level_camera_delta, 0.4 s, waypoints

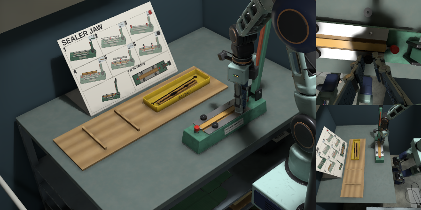R 201 1061 1335, 0 100 1, 51 -1 86, 21. Base. Camera 1151, -5 61 79, 100 8 0

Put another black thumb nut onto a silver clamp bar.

R500501501500607501490 B500500500
